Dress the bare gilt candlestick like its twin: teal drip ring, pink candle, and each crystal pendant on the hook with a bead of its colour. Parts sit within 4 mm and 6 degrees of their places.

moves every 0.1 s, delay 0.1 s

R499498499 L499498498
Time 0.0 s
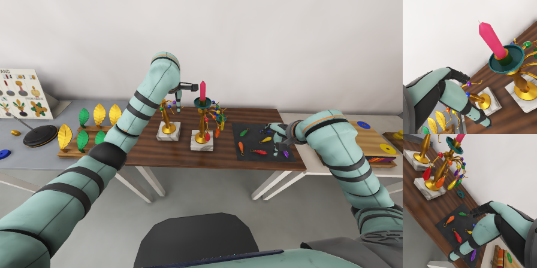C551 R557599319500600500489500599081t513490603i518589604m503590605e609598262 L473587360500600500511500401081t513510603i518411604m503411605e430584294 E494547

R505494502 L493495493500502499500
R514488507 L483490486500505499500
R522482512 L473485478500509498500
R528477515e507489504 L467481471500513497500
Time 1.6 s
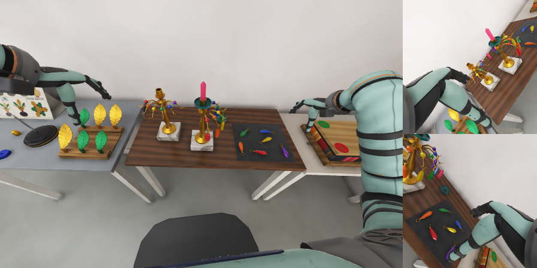C551 R585586335500600500489500599081t513490603i518589604m503590605e612593265 L429554313501600501476501403081t513510603i518411604m503410605e373560267 E494547

L486487483
L494493492
hold
hold
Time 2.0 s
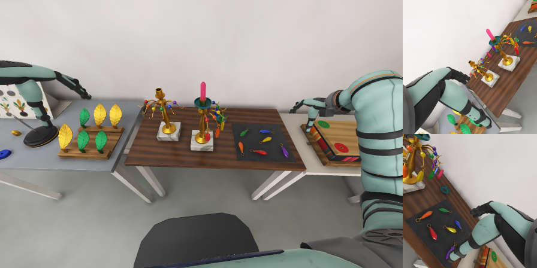C551 R585586335500600500489500599081t513490603i518589604m503590605e612593266 L422549305500600501476501403081t513510603i518411604m503410605e368555258 E494547

R500499499
hold
hold
R499497498 L499498497
R500497498
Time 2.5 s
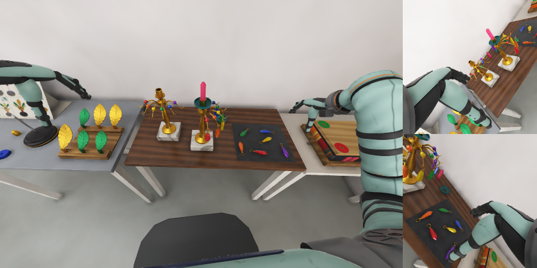C551 R585586335500600500489500599081t513490603i518589604m503590605e612593265 L422549305500600500476500403081t513510603i518411604m503410605e367554258 E494547

R500498498
L500498499
hold
B500500501
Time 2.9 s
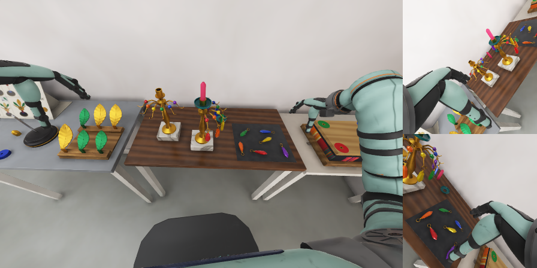C551 R585586335500600500489500599081t513490603i518589604m503590605e613592265 L422548305500600500476500403081t513510603i518411604m503410605e367554258 E494547

B502498510
B505495527
B509492543
B511491554
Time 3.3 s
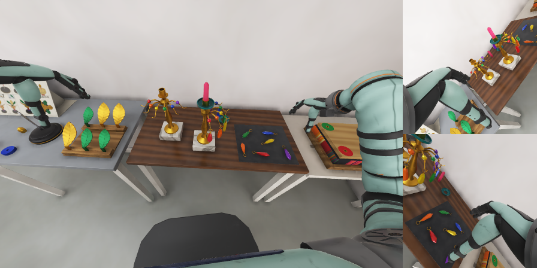C551 R585585335500600500489500599081t513490603i518589604m503590605e613592266 L422548305501600500476501403081t513510603i518411604m503410605e368554258 E494547

B512490559
B511490556
B509492547
B506495533
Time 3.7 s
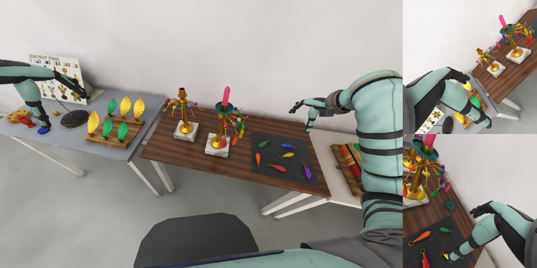C551 R585586335500600500489500599081t513490603i518589604m503590605e612592265 L422548305500600500476500403081t513510603i518411604m503410605e367554257 E494547

B503498515
hold
hold
hold
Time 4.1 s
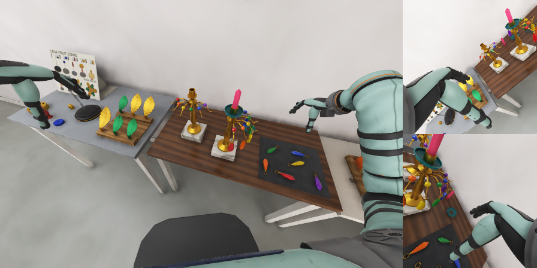C551 R585586335500600500489500599081t513490603i518589604m503590605e613592265 L422548305500600500476500403081t513510603i518411604m503410605e367554257 E494547

hold
hold
hold
hold
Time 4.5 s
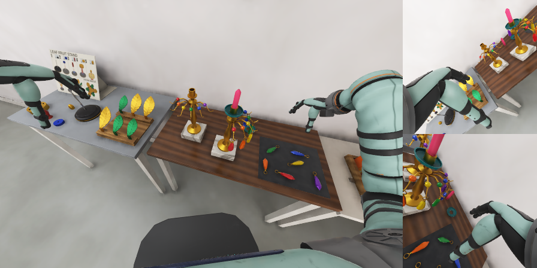C551 R585586335500600500489500599081t513490603i518589604m503590605e613592265 L422548305500600500476500403081t513510603i518411604m503410605e367554258 E494547

hold
R500500499e504497498 L500500498e498498497
R500504499e515488491 L500505499e493490485
R500510499e523484487 L500511500e490486476
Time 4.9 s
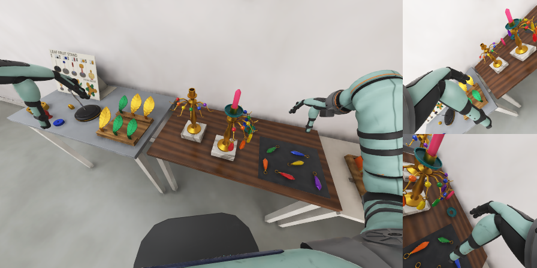C551 R585586335500600500489500599081t513490603i518589604m503590605e613591265 L422548305500600500476500403081t513510603i518411604m503410605e367553257 E494547

R500516499500500500500e523487487 L500516499500500500500e491488475
R500522499e519491488 L499521500e493494476
R501525500e515495488 L499524500e496497477
R500524500e511499491 L499523500e498500482
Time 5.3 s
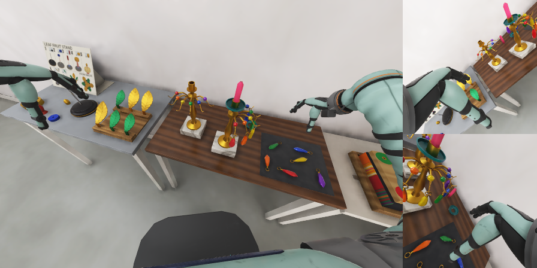C552 R585586333500600499489501599081t513490603i518589604m503590605e623580256 L423549303500600500476500403081t513510603i518411604m503410605e363542244 E494547

R500520499e508502495 L500520499e500503487
R500518499e506504497 L500518499500500499500e501505489
R500518499e505505498 L499519499e502506490
R500518499499500500500e504506498 L499519499e502508492
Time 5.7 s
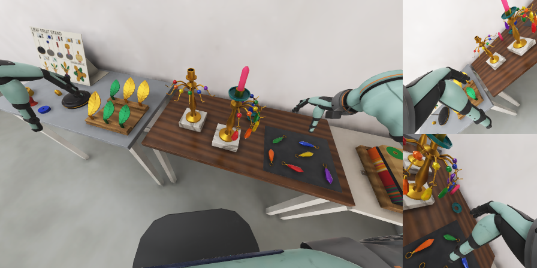C554 R586586328500600499489501599081t513490603i518589604m503590605e628568248 L423549298500600500476500403081t513510603i518411604m503410605e363531232 E494547

R500515499e503507499 L500516498e501511496
R500514499e503507498 L500514498e501514501
R500514499e503508498 L500514499e500519504
R499517499e502510498 L500517499e498526508
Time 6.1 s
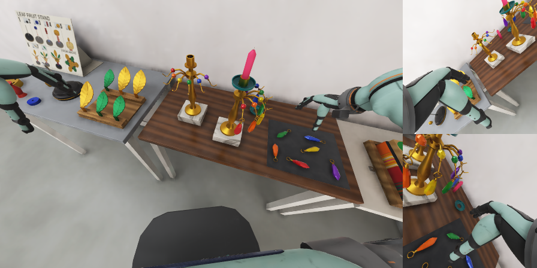C556 R587585323500600499489501599081t513490603i518589604m503590605e630562242 L424548294501600500476500403081t513510603i518411604m503410605e364527225 E494547

R499515499e502511499 L499515499e498525509
R500513499e501510499 L499513498e499522507
R500514498e501511498 L500515497e499523507
R500513498501500500500e501512499 L500514498e499523508
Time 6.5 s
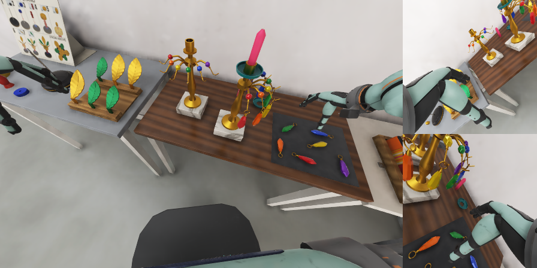C559 R587583318500600498490502599081t513490603i518589604m503590605e631557237 L424546289501600500476500403081t513510603i518411604m503410605e364529223 E494547

R500513498e501513499 L499513498e499523508
R500511498e501512500 L499511497e500521507
Re501507500 L500505497e500513504
R500499498501500500500 L500500497
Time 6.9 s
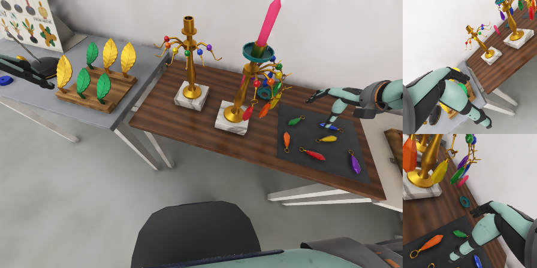C561 R588579312500600499490501599081t513490603i518589604m503590605e632553230 L425542283501600500476500403081t513510603i518411604m503410605e364529221 E494547

hold
L500499497
hold
hold
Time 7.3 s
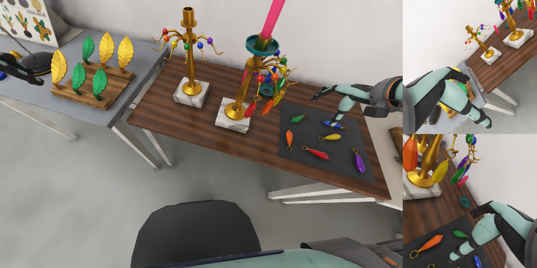C562 R588577311500600500490500599081t513490603i518589604m503590605e632552229 L425539281501600500475500403081t513510603i518411604m503410605e364528221 E494547

R502512508499498503500
R504524516499495506500 L500499499501500500500
R504531525499492508500
R503535533499491509500 L500499499
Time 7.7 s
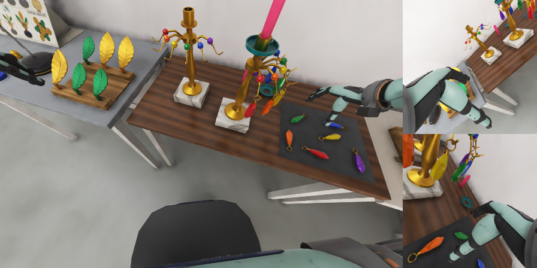C562 R589582314496600499486500599081t513490603i518589604m503590605e632554230 L425540282501600500475500403081t513510603i518411604m503410605e364528221 E494547

R500532540499491507500
R497527544500492504500
R494521547501493501500
R491517549502494498500e480526548
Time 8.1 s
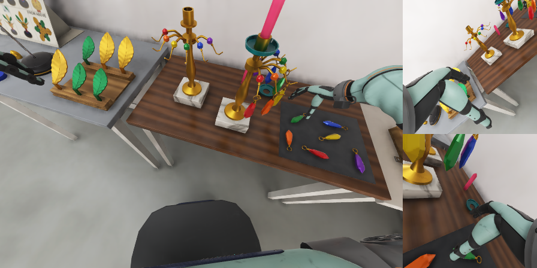C562 R588597331486599495473501596081t513490603i518589604m503590605e629559243 L425539282501600501475501403081t513510603i518411604m503410605e364528221 E494547

R489513550502494496500e474528550
R488510550502493495500
R487508550504493494500
R486506548504494493500
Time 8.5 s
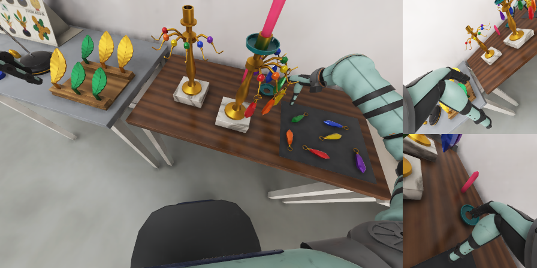C562 R584603353491599495463501593081t513490603i518589604m503590605e618569265 L425539281501600501475501403081t513510603i518411604m503410605e364528220 E494547

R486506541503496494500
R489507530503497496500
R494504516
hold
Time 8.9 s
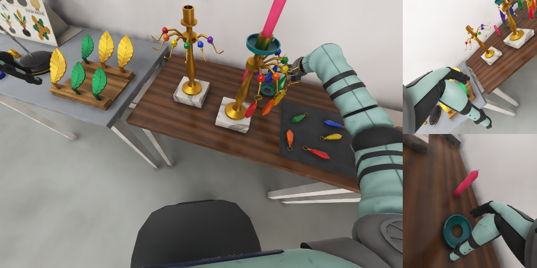C562 R580607371499600498456501590081t513490603i518589604m503590605e605572280 L425539281501600501475501403081t513510603i518411604m503410605e364528220 E494547

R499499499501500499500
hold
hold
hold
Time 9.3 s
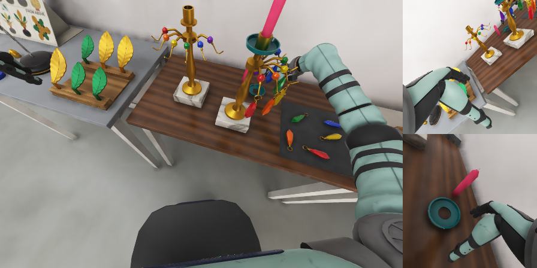C562 R579608373500600499456500590081t513490603i518589604m503590605e604572282 L425539281501600501475501403081t513510603i518411604m503410605e364528220 E494547

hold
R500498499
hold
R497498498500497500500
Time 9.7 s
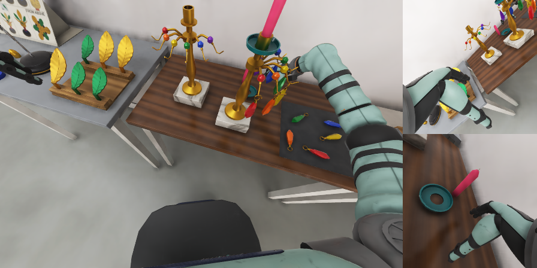C562 R579608373500600499456500590081t513490603i518589604m503590605e604572282 L425539281501600500475501403081t513510603i518411604m503410605e364528220 E494547

R491499496500491500500
R485499496500485500500
R478498496500479500500
R474497497500478501500
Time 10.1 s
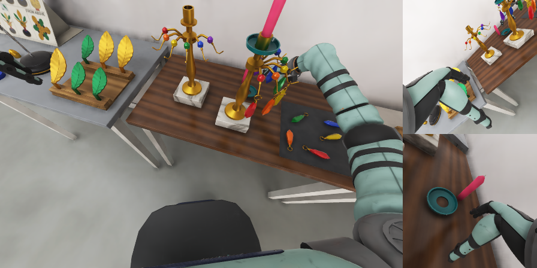C562 R576608372500600499447501585081t513490603i518589604m503590605e602572283 L425539281501600500475501403081t513510603i518411604m503410605e364528220 E494547

R475497498500482501500
R481498498501488500500
R491498499
R498499499500499500500
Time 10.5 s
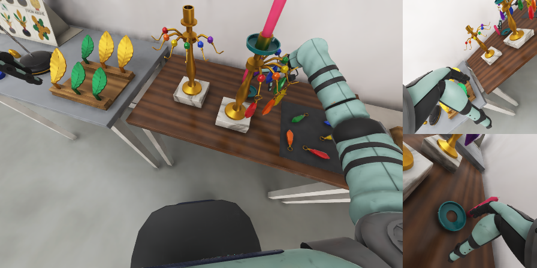C562 R565607371500600500424500565081t513490603i518589604m503590605e597573287 L425539281501600500475501403081t513510603i518411604m503410605e364528220 E494547

hold
hold
R498497495500494500500
R494496492500486500500
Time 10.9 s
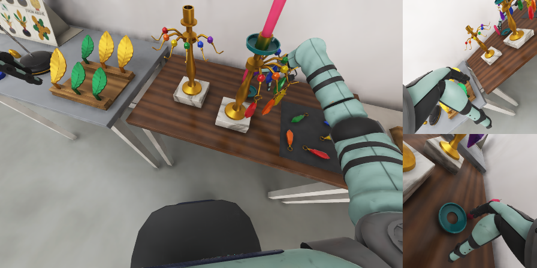C562 R564607371500600500423500564081t513490603i518589604m503590605e596573287 L425539281501600500475501403081t513510603i518411604m503410605e364528220 E494547

R489497493499481500500
R484498496499478500500
R481499500500480500500
R482500502501485500500
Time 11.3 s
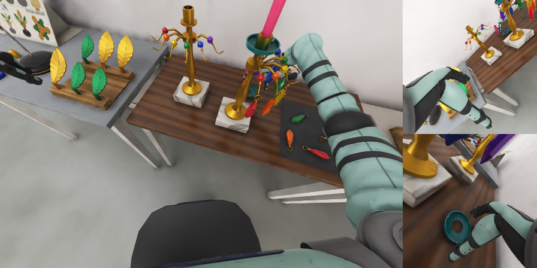C562 R558607369500600499407500537081t513490603i518589604m503590605e591571291 L425539281501600500475501403081t513510603i518411604m503410605e364528220 E494547

R489500501500492500500
hold
hold
hold
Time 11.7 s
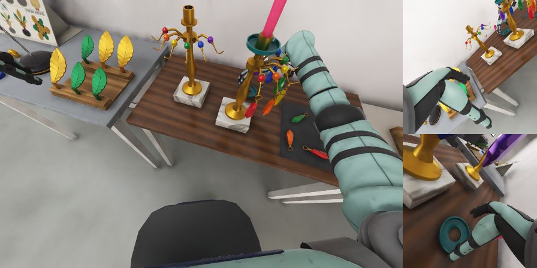C562 R554607370500600499404500527081t513490603i518589604m503590605e586569295 L425539281501600500475501403081t513510603i518411604m503410605e364528220 E494547

hold
hold
R501498500
hold
hold
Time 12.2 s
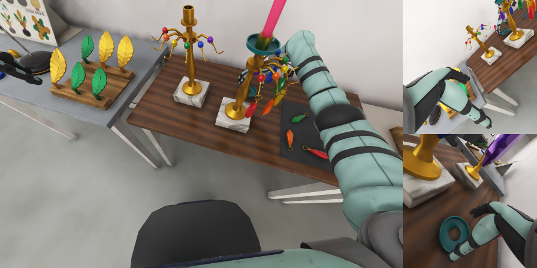C562 R555607370500600499404500528081t513490603i518589604m503590605e586569295 L425539281501600500475501403081t513510603i518411604m503410605e364528220 E494547

hold
R501505498501500500500
R501510497
R500511497
R500511498
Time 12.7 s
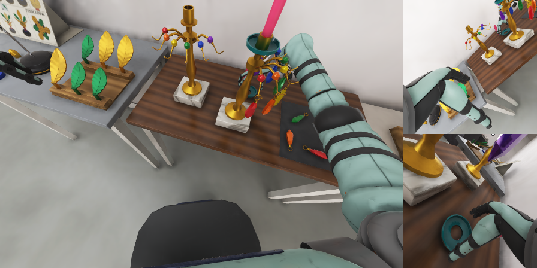C562 R555610370500600500404500527081t513490603i518589604m503590605e586571294 L425539281501600500475501403081t513510603i518411604m503410605e364528220 E494547

R501511499
R501509499
R500505498
hold
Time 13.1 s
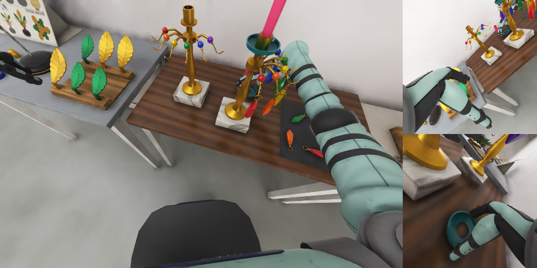C562 R555615370500600500404500527081t513490603i518589604m503590605e585573294 L425539281501600500475501403081t513510603i518411604m503410605e364528220 E494547

hold
hold
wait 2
R500497499
hold
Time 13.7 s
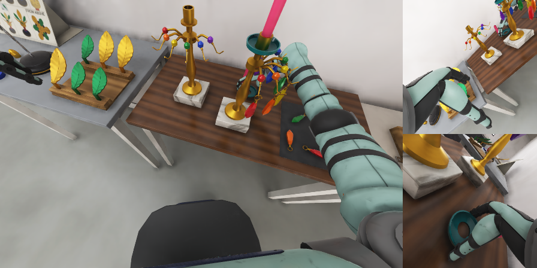C562 R555616370500600500404500527081t513490603i518589604m503590605e585573294 L425539281501600500475501403081t513510603i518411604m503410605e364528220 E494547

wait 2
Rt500505501i500495501m500495500
R500499498500499500500
Rt500504501i500495501m500495500
Rt500506500i500495500m500495500
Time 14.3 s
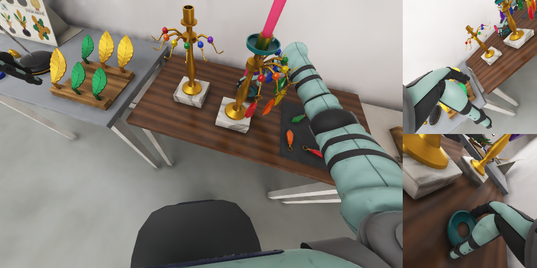C562 R555616370500600500404500527080t513493604i518585605m503586605e584573294 L425539281501600500475501403081t513510603i518411604m503410605e364528220 E494547

Rt500501500i500499500m500495500
Rm500495500
Rt500505501i500497501m500499500
Rt500512502i500493501m500499500
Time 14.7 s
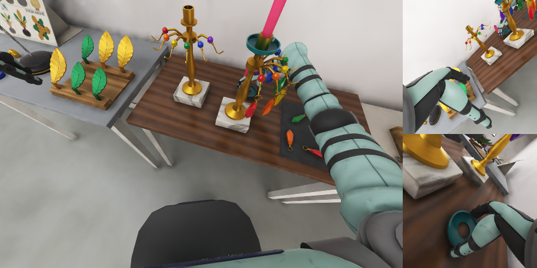C562 R555616370500600500404500527077t513494604i518583605m503582605e584573294 L425539281501600500475501403081t513510603i518411604m503410605e364528220 E494547

Rt500517502i500490501m500497500
Rt500517502m500495500
hold
Ri499490501
R500496498
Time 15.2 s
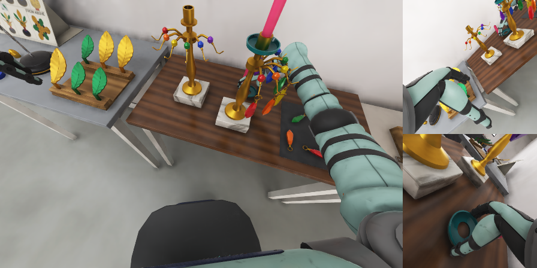C562 R555616370500600500404500527073t513497605i518582605m503582605e584573294 L425539281501600500475501403081t513510603i518411604m503410605e364528220 E494547

R500487498
R502476499
R507465501501501500500
R511455502501502500500
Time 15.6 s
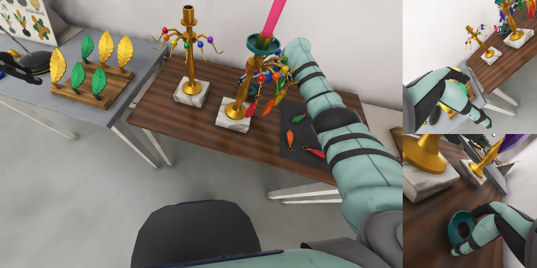C562 R555611370500600500404500527073t513496605i517582605m503582605e586571294 L425539281501600500475501403081t513510603i518411604m503410605e364528220 E494547

R512449502500506500500
R512447502500511500500
R509446502501515500500
R506446501501519499500
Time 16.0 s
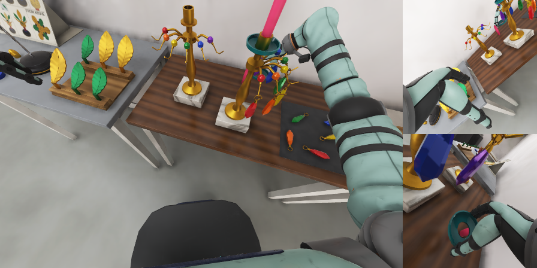C562 R560590371500600501407500536073t513496605i517582605m503582605e590562295 L425539281501600500475501403081t513510603i518411604m503410605e364528220 E494547

R501446501501521499500
R496446501501522500500
R490447499501523500500
R484448498501523500500
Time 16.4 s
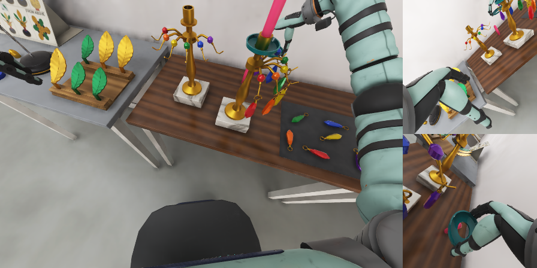C562 R561566373502600502423500563073t513496605i517582605m503582605e595551294 L425539281501600500475501403081t513510603i518411604m503410605e364528220 E494547

R477451498501523500500
R470454497500523501500
R464460496500523501500
R459465495500522501500
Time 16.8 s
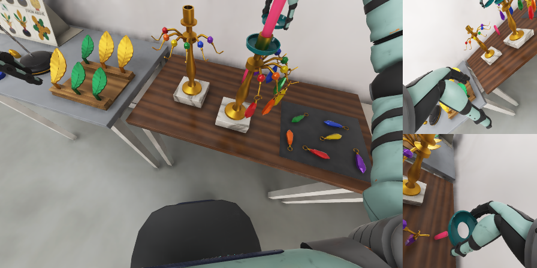C562 R551545372503600502450500586073t513496605i517582605m503582605e591538297 L425539281501600500475501403081t513510603i518411604m503410605e364528220 E494547

R455471493500522501500
R453476493500522501500
R451481493501521501500
R449486492501521501500
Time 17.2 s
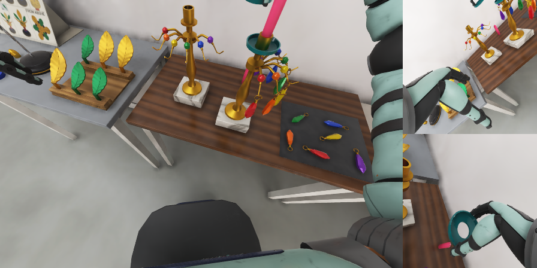C562 R534533370503600500478500598073t513496605i517582605m503582605e578526301 L425539281501600500475501403081t513510603i518411604m503410605e364528220 E494547

R449491491500521501500
R448495491500521502500
R448499491501521502500
R451503492501520501500
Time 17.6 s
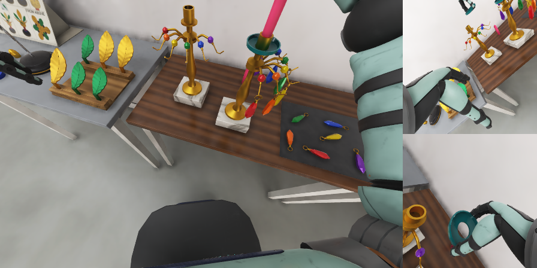C562 R508528367502600500515500599073t513496605i517582605m503582605e557517302 L425539281501600500475501403081t513510603i518411604m503410605e364528220 E494547

R460508493501514501500
R471511494501508501500
R486507496
hold
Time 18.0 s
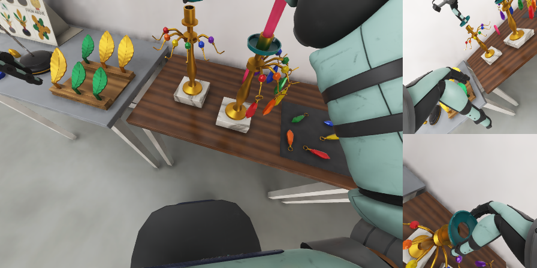C562 R489532364501600500537500593073t513496605i517582605m503582605e537515299 L425539281501600500475501403081t513510603i518411604m503410605e365528220 E494547

hold
R502499498
hold
hold
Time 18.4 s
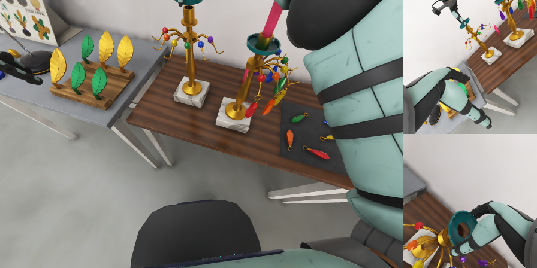C562 R488533364500600500537499593073t513496605i517582605m503582605e535515299 L425539281501600500475501403081t513510603i518411604m503410605e364528220 E494547

R502499498
R503499497
hold
R502499498
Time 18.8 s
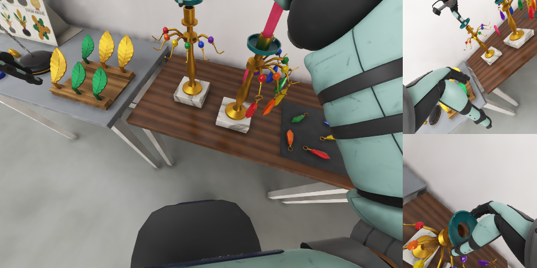C562 R488533364500600500537499593073t513496605i517582605m503582605e536515299 L425539281501600500475501403081t513510603i518411604m503410605e364528220 E494547

hold
hold
R501500498
R501502498
R501503499500501500500
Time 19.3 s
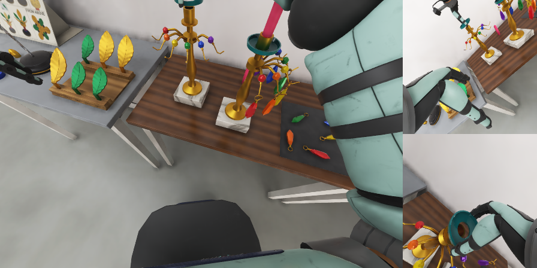C562 R488533364500600500537499593073t513496605i517582605m503582605e536516300 L425539281501600500475501403081t513510603i518411604m503410605e364528220 E494547

R500503499
R500504498
R501504498
R502504498
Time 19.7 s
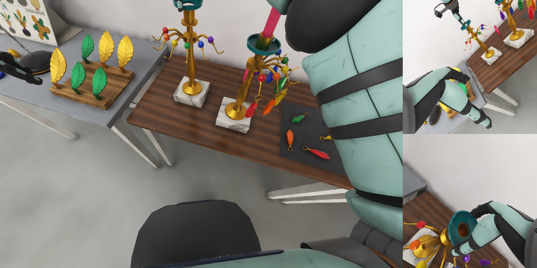C562 R488536364501600500537500593073t513496605i517582605m503582605e536517300 L425539281501600500475501403081t513510603i518411604m503410605e364528220 E494547

R502504498
R502504498
R501504498
R501504498
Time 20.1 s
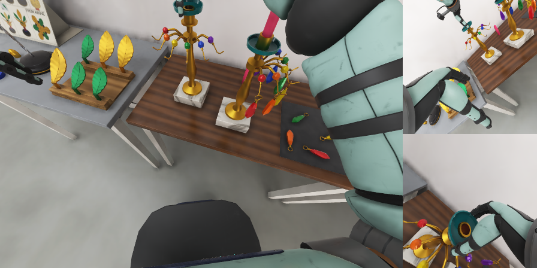C562 R488538364501600500537499593073t512496605i517582605m503582605e537518301 L425539281501600500475501403081t513510603i518411604m503410605e364528220 E494547

R502503498
R502503498t501514501i501490501
R501504498
R501504498
